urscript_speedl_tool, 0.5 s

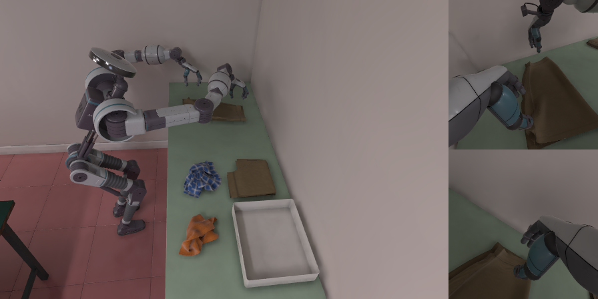R 175 1215 1871, 0 100 0, 99 0 13, 61, tips 22 17 153, 30 98 155, 6 99 155. L -172 1211 2003, 4 94 -35, -99 0 -12, 62, tips 21 -17 154, 30 -99 154, 6 -99 155. Base. Camera 1371, 4 69 73, 100 -6 0

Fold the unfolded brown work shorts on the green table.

speedl(in_tool([-0.051, 0.021, 0.022, 0.00, 0.11, -0.08]), a=5) # right
rq_move(123) # right
set_thumb([0.000, 0.000, 0.000]) # right
set_index([0.000, 0.000, 0.000]) # right
set_middle([0.000, 0.000, 0.000]) # right
speedl(in_tool([0.017, -0.121, 0.012, -0.03, -0.05, 0.07]), a=5) # left
rq_move(121) # left
set_thumb([0.000, 0.000, 0.000]) # left
set_index([0.000, 0.000, 0.000]) # left
set_middle([0.000, 0.000, 0.000]) # left
set_base([0.000, 0.000, 0.000])
